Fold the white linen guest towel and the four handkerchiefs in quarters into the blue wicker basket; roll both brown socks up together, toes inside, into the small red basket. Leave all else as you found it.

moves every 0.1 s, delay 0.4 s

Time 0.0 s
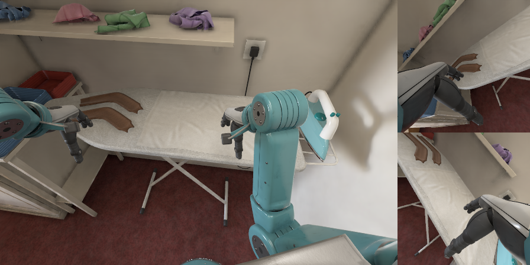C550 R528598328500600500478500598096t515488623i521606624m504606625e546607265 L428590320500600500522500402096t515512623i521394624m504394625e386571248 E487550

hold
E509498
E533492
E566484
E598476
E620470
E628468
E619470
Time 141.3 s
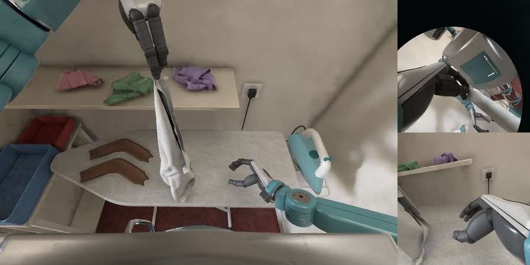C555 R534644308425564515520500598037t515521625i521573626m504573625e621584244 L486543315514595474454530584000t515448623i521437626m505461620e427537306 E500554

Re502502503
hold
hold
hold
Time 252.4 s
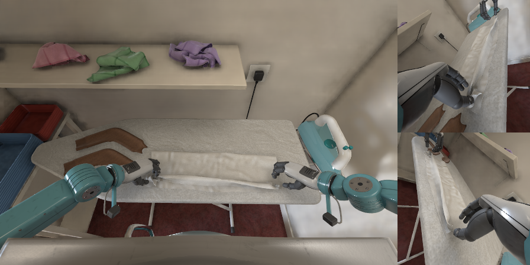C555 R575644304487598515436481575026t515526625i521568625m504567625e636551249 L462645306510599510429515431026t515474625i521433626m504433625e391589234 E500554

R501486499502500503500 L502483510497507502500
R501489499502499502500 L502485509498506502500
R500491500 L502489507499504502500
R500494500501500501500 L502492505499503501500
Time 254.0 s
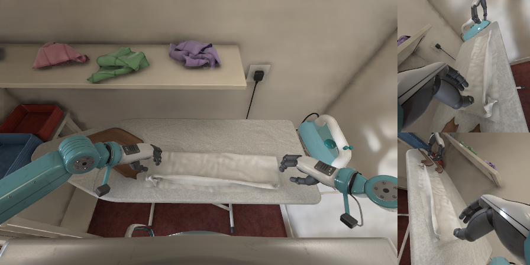C555 R576632303481596522438471573026t515526625i521568625m504567625e639544240 L464633311509599506418511444026t515474625i521433626m504433625e388584246 E500554

L500517497504497495500
L500517497502498497500
L500517497
L500515498
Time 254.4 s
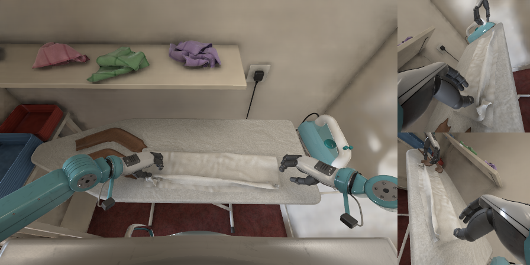C555 R576632303481596522438471573026t515526625i521568625m504567625e639544240 L466641310520597515423525441026t515474625i521433626m504433625e388586240 E500554

L500513499
L500510499
L500507500
hold
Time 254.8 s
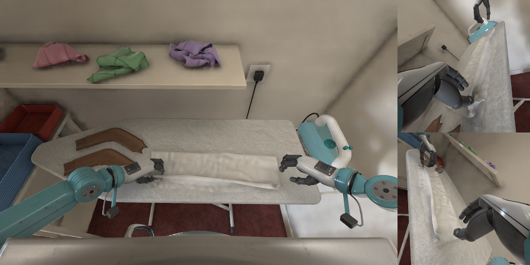C555 R576632303481596522438471573026t515526625i521568625m504567625e639544240 L466647309523596518425530440026t515474625i521433626m504433625e389587237 E500554

hold
hold
L498501497
L495501494
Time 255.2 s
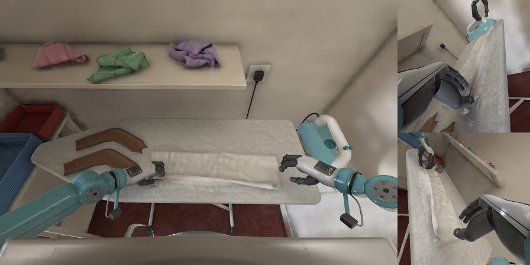C555 R576632303481596522438471573026t515526625i521568625m504567625e639544240 L466652308523595518425530440026t515474625i521433626m504433625e390588237 E500554

L494501493500501500500t500501500
L494501493
L494501494
L494500494t500503500
L494500493
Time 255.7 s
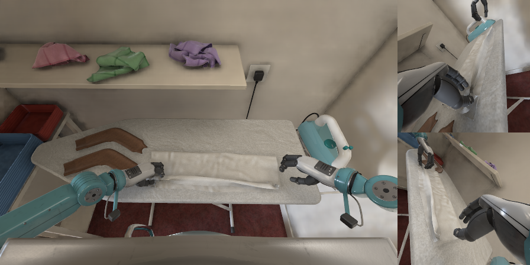C555 R576632303481596522438471573026t515526625i521568625m504567625e639544240 L465652307523596518425529440025t515472624i521433626m504433625e389587236 E500554

L494500493t500501500
L494500494
L494500494t500499500
L494501494
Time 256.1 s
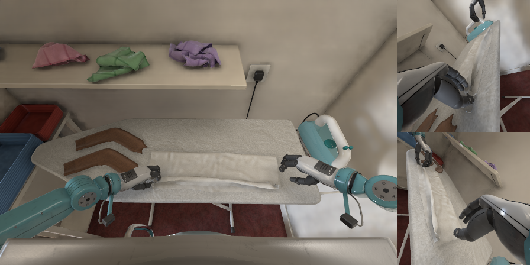C555 R576632303481596522438471573026t515526625i521568625m504567625e639544240 L462652304523596518425529441026t515473624i521433626m504433625e387584235 E500554

L495501494
L497500496
hold
hold
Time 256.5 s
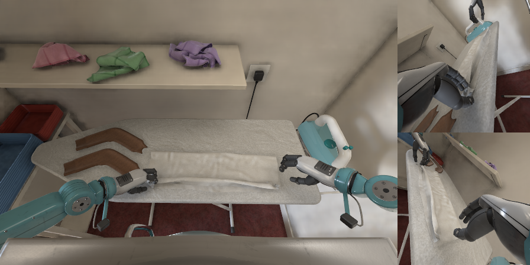C555 R576632303481596522438471573026t515526625i521568625m504567625e639544240 L460652301523596518425530441027t515474624i521433626m504433625e384582234 E500554

hold
L500495500t500503500i500497500m500497500
L500488500t500504500i500496500m500496500
L500482500
L500479501500501501500
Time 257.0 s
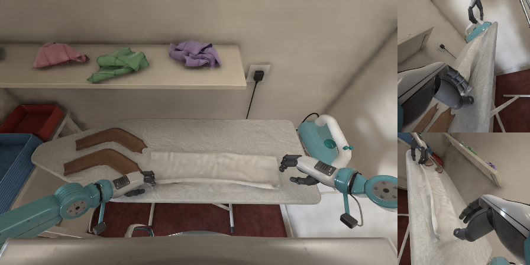C555 R576632303481596522438471573026t515526625i521568625m504567625e639544240 L458652300523596518425530441026t515474624i521433626m504433625e383580233 E500554

L502481503499503502500
L505485505498505503500
L510487510498507504500
L515489515498508504500
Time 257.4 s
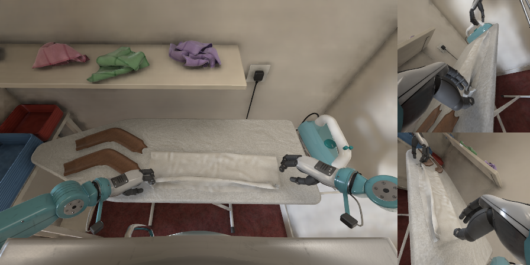C555 R576632303481596522438471573026t515526625i521568625m504567625e639544240 L458647300523596518425530441033t515477624i521430626m504429625e382579232 E500554

L521490519497509505500
L524491522497509505500
L527491525498509505500
L530493526497508505500
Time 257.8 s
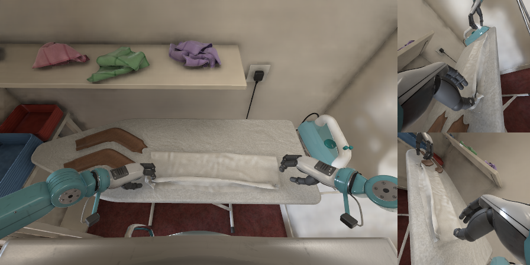C555 R576632303481596522438471573026t515526625i521568625m504567625e639544240 L460640302520597515420525446034t515478624i521429626m504429625e381577236 E500554

L531494525497508505500
L532495524498509505500
L531496522498509505500
L530497519498508505500
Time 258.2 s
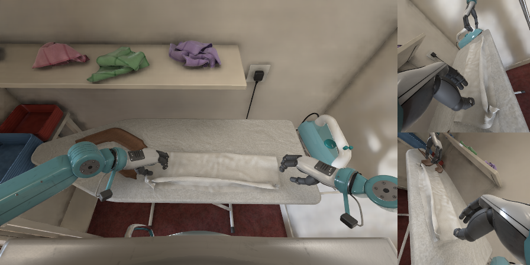C555 R576632303481596522438471573026t515526625i521568625m504567625e639544240 L470636311514599509412517456034t515478624i521429626m504429625e389584250 E500554

L528499515498507503500
L528501513499505502500
L528503511500504502500
L528503510500504502500
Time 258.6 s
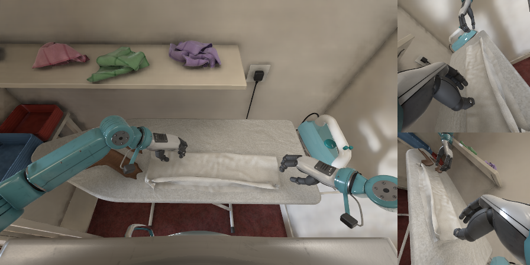C555 R576632303481596522438471573026t515526625i521568625m504567625e639544240 L484634321507600503406508468034t515478624i521429626m504429625e404588267 E500554

L528505510500505501500
L529506509500505501500
L527507507500504501500
L524506506501503501500
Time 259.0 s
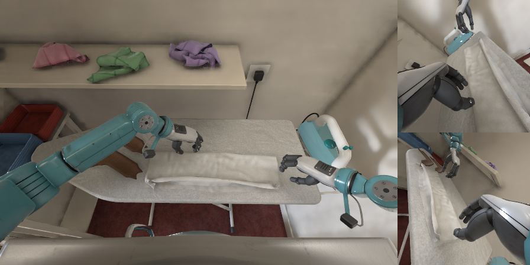C555 R576632303481596522438471573026t515526625i521568625m504567625e639544240 L496635327503600500403503476034t515478624i521429626m504429625e417589277 E500554

L518505504501502501500
L512504502500502501500
L506502501
hold
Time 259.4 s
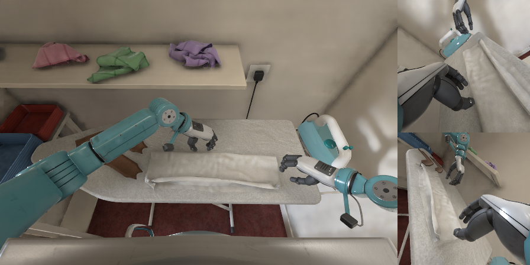C555 R576632303481596522438471573026t515526625i521568625m504567625e639544240 L508637331501600499401501483034t515478624i521429626m504429625e429588284 E500554

hold
R499499500
R495500499500498501500
R484500498499494502500
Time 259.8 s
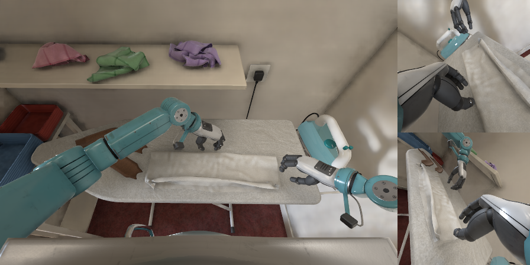C555 R576632303481596522438471573026t515526625i521568625m504567625e639544240 L514639332500600500401500486034t515478624i521429626m504429625e436587286 E500554

R468500495498488503500
R454499491497481504500e495520515
R445498487496476504500e491527517 L500500500
R442498483495473503500e488532520
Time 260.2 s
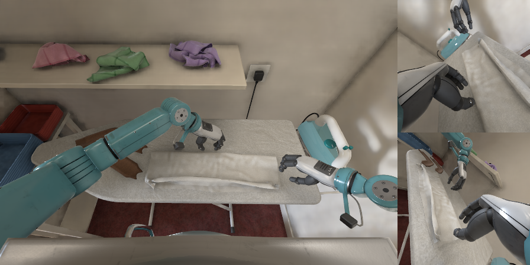C555 R575632303480595522437470572026t515526625i521568625m504567625e639545240 L514639332500600500401500486034t515478624i521429626m504429625e436588286 E500554

R443498481496472500500e484535522
R447498482497474497500e479538522
R455499487499477494500e475539520
R464499494501482491500e472539517
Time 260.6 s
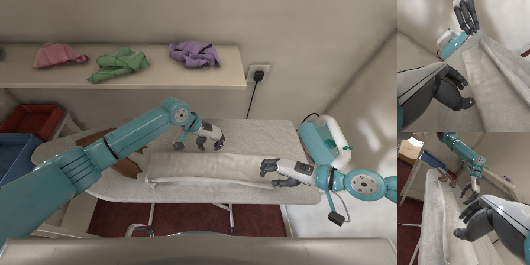C555 R556632299471595511422469554026t515526625i521568625m504567625e636553246 L514639332500600500401500486034t515478624i521429626m504429625e436588285 E500554

R472499501502488489500e471537513
R478498507503494488500e470534510
R484497511503499488500e471529507
R490496513503502490500e474524504
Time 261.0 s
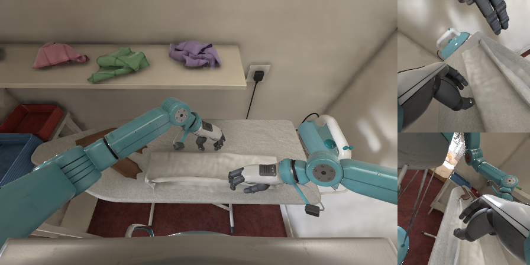C555 R534631291473596496406475522026t515526625i521568625m504567625e628569255 L514639332500600500401500486034t515478624i521429626m504429625e436588286 E500554

R494497512503503492500e479519502
R497497509502504494500e485513501
R499498505501503496500e491507500
hold
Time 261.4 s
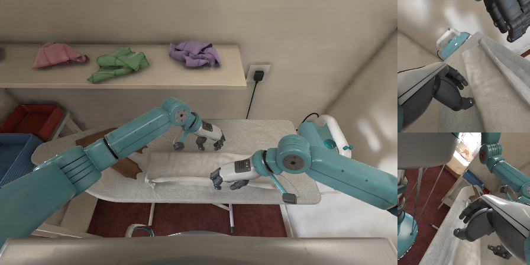C555 R525631293489599497401489510026t515526625i521568625m504567625e615584260 L514639332500600500401500486034t515478624i521429626m504429625e436587285 E500554

hold
R500500500
hold
Rt500497500i500502500m500502500 Lt500502500i500498500m500498500
